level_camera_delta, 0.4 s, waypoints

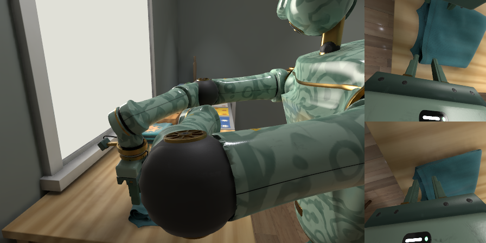R -118 345 533, 1 99 14, 16 -14 98, 33. L 3 345 514, -16 97 17, 16 -15 98, 33. Base. Camera 419, 0 27 96, 100 1 0

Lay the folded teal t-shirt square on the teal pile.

R506475527495500501503 L506475527495500500503
